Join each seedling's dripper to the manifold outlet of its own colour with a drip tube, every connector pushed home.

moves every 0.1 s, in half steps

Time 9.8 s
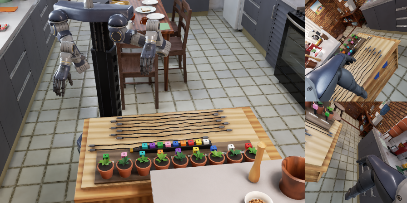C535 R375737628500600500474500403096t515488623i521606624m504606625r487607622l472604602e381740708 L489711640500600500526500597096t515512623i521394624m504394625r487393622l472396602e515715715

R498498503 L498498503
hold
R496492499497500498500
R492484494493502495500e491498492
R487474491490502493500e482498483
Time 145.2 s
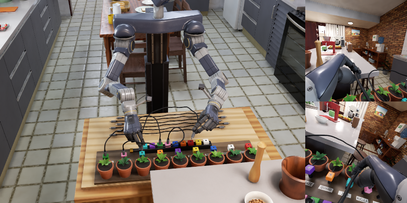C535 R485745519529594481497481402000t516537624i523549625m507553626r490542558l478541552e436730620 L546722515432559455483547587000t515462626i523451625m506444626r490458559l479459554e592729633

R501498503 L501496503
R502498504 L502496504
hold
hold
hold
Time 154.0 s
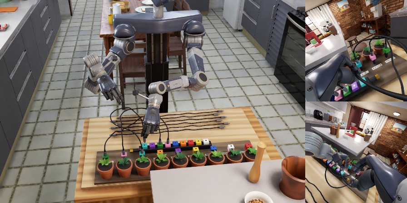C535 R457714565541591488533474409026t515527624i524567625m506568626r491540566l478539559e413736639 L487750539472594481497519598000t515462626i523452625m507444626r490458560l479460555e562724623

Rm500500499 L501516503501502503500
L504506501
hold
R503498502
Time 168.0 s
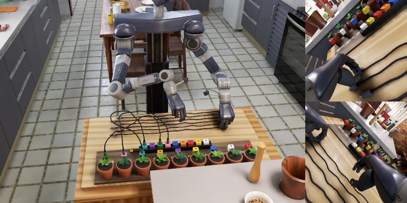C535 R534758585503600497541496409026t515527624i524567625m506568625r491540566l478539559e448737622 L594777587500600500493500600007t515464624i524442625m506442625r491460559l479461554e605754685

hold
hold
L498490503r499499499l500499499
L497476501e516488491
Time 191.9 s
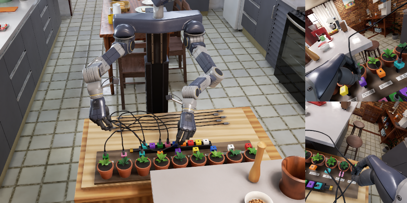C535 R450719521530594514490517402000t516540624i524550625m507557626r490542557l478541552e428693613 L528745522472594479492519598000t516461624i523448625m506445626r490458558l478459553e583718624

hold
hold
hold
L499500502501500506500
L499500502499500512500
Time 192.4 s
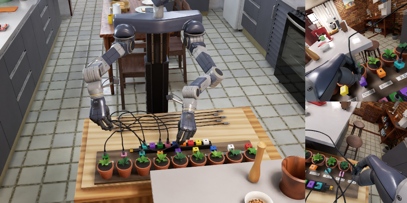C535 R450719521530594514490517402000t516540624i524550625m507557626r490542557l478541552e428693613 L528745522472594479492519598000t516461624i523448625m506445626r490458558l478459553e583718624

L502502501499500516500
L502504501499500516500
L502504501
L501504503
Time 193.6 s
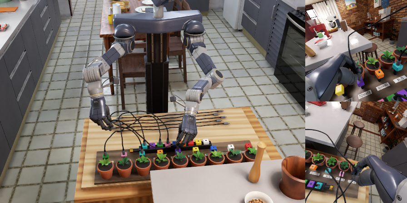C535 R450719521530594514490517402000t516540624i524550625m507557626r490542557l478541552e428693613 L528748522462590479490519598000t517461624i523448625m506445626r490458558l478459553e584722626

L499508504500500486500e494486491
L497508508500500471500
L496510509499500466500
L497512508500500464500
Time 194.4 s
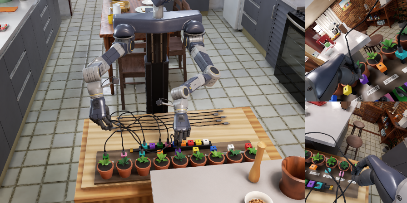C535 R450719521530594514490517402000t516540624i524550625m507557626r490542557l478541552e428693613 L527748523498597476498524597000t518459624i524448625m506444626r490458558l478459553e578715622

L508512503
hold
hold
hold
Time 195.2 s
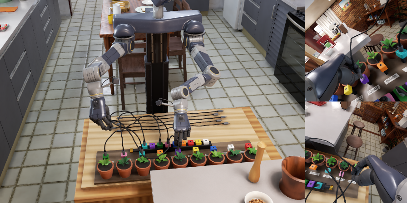C535 R450719521530594514490517402000t516540624i524550625m507557626r490542557l478541552e428693613 L527749523498597476498524597000t518459624i524448625m506444626r490458558l478459553e578715622

hold
hold
hold
hold
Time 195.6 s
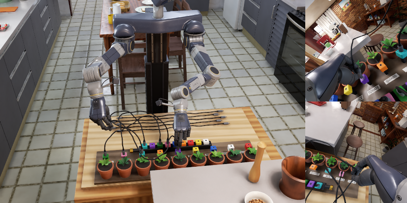C535 R450719521530594514490517402000t516540624i524550625m507557626r490542557l478541552e428693613 L527749523498597476498524597000t518459624i524448625m506444626r490458558l478459553e578715622

hold
hold
L508512503t498493498i499503499m500508497r499499499l500500499
L511514502t498492497r499499498
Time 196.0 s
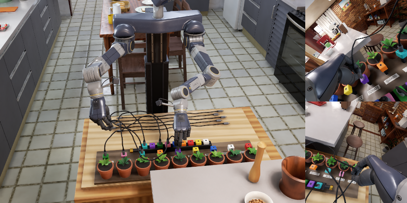C535 R450719521530594514490517402000t516540624i524550625m507557626r490542557l478541552e428693613 L527749523498597476498524597000t518458624i524448625m506444626r490458558l478459552e578715622

L512518503
L512524503m499509496
L509530504
L508534503
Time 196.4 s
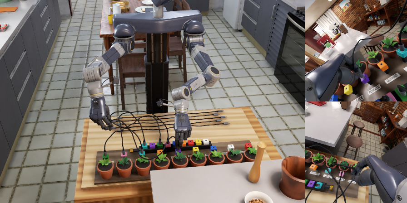C535 R450719521530594514490517402000t516540624i524550625m507557626r490542557l478541552e428693613 L528749523498597476498524597000t519456623i523448625m507443627r489457556l478459552e578716622

L508536503
L508536503
L506536502
hold
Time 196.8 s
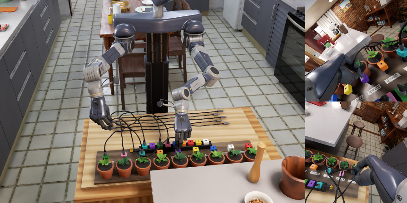C535 R450719521530594513490517402000t516540624i524550625m507557626r490542557l478541552e429693613 L528750523498597475498525597000t519455622i524447625m506442627r489457556l478459552e578717622

R503500499
hold
hold
hold
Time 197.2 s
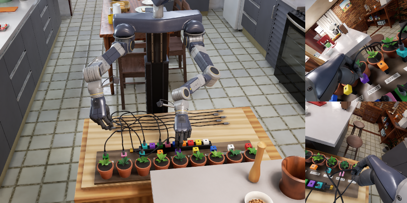C535 R450719522530594513490517402000t516540624i524550625m507557626r490542557l478541552e429693613 L528750523498597475498525597000t519455622i524446626m506442627r489457556l478459552e578717622

hold
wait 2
L507534505
L507534507
L507536507
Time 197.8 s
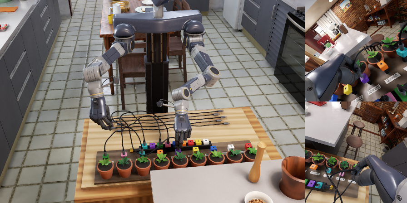C535 R450719521530594513490517402000t516540624i524550625m507557626r490542557l478541552e429693613 L528750523498597475498525597000t519455622i524446626m506442627r489457556l478459552e578717622

L506536509
L506538509
L505538506
hold
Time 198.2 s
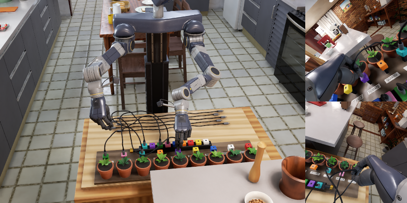C535 R450719521530594513490517402000t516540624i524550625m507557626r490542557l478541552e429693613 L528750523498597474498526597000t519455622i524446625m506442627r489457556l478459552e579717623

hold
hold
L503538507
L503540507
hold
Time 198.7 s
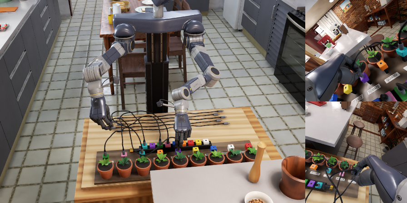C535 R450719521530594513490517402000t516540624i524550625m507557626r490542557l478541552e429693613 L528750523498597474498526597000t519455622i524446626m506442627r489457556l478459552e579717623

L504542508
L505536506t497499500i499504499m500509497
Lr500500501l501500501e497504501
Lt497498499i499504498m500510496
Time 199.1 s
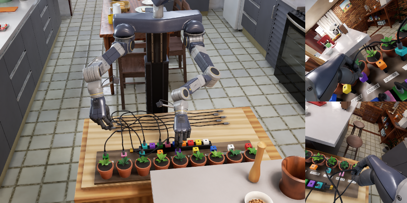C535 R450719521530594513490517402000t516540624i524550625m507557626r490542557l478541552e429693613 L528751524498597474498526597000t519455622i524447626m507442627r489457557l478459552e579717623

Lt497496499i499504498m499511496
hold
Lr500500499l500500499
R504496501499500502500 L507534505
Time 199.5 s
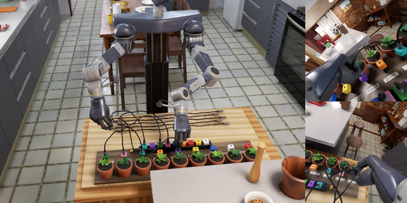C535 R450718522530594513490517402000t516540624i524550625m507557626r490542557l478541552e429693613 L527751524498597475498525597000t519455622i524446625m506441627r490457557l478459552e579717623

R509488501 L507528505t497499500i499503499m500510497
R517474504499502504500 L507522505r500500501l501500501
R529454507497502508500 L507510505503500499500
R537438510495502511500 L507502505500500500500m500509497r500500502
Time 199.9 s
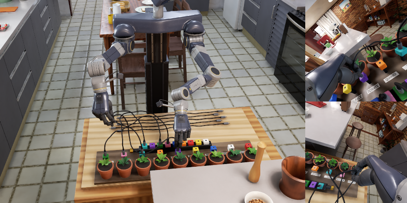C535 R453713522527596512488515402000t516540624i524550625m507557626r490542557l478541552e429691613 L527751524498597475499525597000t519456623i524447625m506442627r490458558l479459552e579717622

R543428515495502511500 L507498505t497502500i500500499m500506497r500502503l501501502
R549428517495502511500 L507496505500498500500t496508501i500494500m500499498r500501504l500501503
R557440519496500509500 L509494504t496513501i501490501m500494498r500501506l501502504
R565460518498496506500 L514490505t496510501i500492501m499496499r500501505l501502503
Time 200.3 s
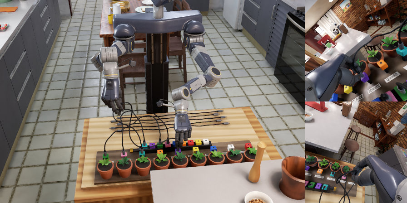C535 R464698525519598508486511401000t516540624i524550625m507557626r490542557l478541552e434684612 L529750524499597475498525597011t516466624i524440625m507439625r490459563l479461557e580717623

R575482517500492500500e532486493 L522482503t499510500i500489500m500492500l500501503
R582498517501488496500 L525472502504500501500t500505500i500495500m500495500r500500502
R585504517501486496500 L523456501509500501500t500505500i500495500m500494500
R581512516502488497500 L519444501512500501500t500504500i500497500m500496500l500500501
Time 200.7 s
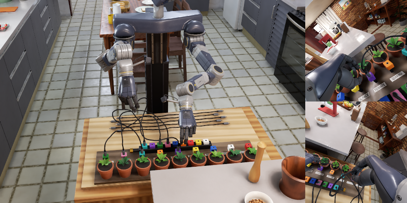C535 R480697527520598510494511401000t515540624i524550625m507557626r490542557l478541552e440683610 L533744524498598478498522598024t515472624i524433625m506433625r490460566l478461559e582714622

R572522515501490496500 L516430501512500501500i500498500e495450487
R560538514498492496500 L514424505509502501500t500503500i500498500m500498500e496450488
R543558512498494496500 L517420507e503454492
R529572510497496498500 L525428517502502504500
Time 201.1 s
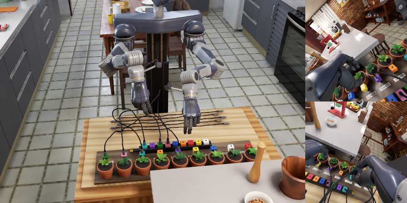C535 R494708530522597510501511401000t515540624i524550625m507557626r490542557l478541552e443690609 L537726524497599484499516599031t515476624i524430625m506430625r490460566l478461559e582704620

R520580509496498499500e485558504 L537444535500504507500
R517582514494500498500e477560509 L553464553499506509500i500501500
R513582521489498498500e468568515 L565480571497510512500
R509580530486496495500e461574522 L571486580495512514500t500499500m500501500
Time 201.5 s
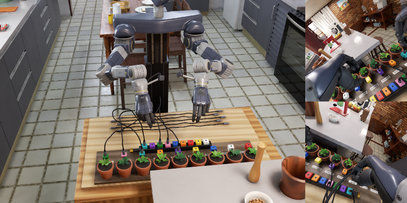C535 R497726533523597505503504400000t515540624i524550625m507557626r490542557l478541552e437703611 L549719536489598483503518598031t515477624i524430625m506430625r490460566l478461559e597706626

R501576537485496494500 L572490583497512515500
R496572541483496493500 L569492583497512515500t500498500i500501500
R494566537485494494500 L569492583497512515500t501494499i499503499m500503499r500500498l501499499
R496556527486494495500 L570490582498512513500t500499500i500501500m500501500r500501500l501500500
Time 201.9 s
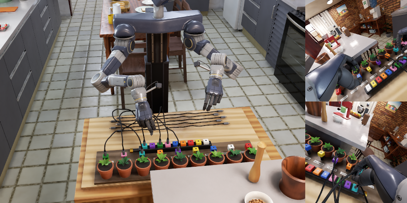C535 R497741540527596494506492401000t515540624i524550625m507557626r490542557l478541552e428720619 L564717554477595481509521597025t515473624i523432625m506432625r490460565l479461559e613717642

R499546516486496495500 L571492580498512513500t500496499i500502499m500503499r500500499l500500499e543538573
R499540509488496497500 L571492580497512515500t500501500i500499500m500499500r500500501l500500501e536538575
R498534506491496496500 L568492578497512515500t500496500i500501500m500502500r500500499l500499500e526536571
R498528503492498497500 L557492565498510513500t500493499i500502500m500503500r500500497l501499498
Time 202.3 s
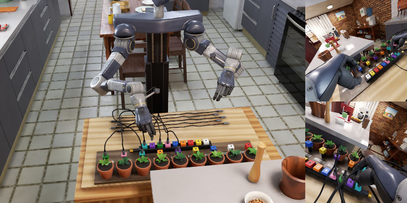C535 R497749541530594487509483402000t515540624i524550625m507557626r490542557l478541552e425730625 L578715571466592481515525596022t515470624i524433625m506433625r490460565l479461559e621725658

R499518502494498498500 L539496546499506509500t501492498i500503499m500504499
R497510501 L521498526499504504500t500505501i500499501m500498501r500500502l500501501
L507498512i500498501m500497501r500500502l500500502
Lr500500502l500500502
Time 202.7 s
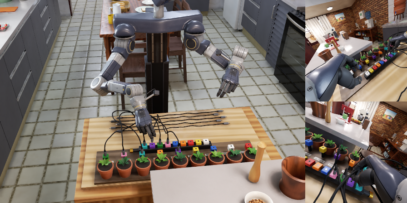C535 R497751541531594485509481402000t515540624i524550625m507557626r490542557l478541552e425732627 L583715575462591482517526595024t515472624i524433625m506433625r490460565l479461559e622729664

Lr500500501l500500501
hold
hold
hold
R497500501 L496500502
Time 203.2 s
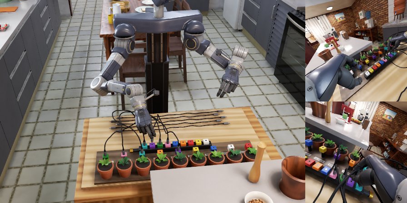C535 R497751541531594485509481402000t515540624i524550625m507557626r490542557l478541552e425732627 L583715575462591482517526595026t515474625i524433625m506433625r490460566l479461560e622728664

hold
hold
hold
hold
R501502503499500497500
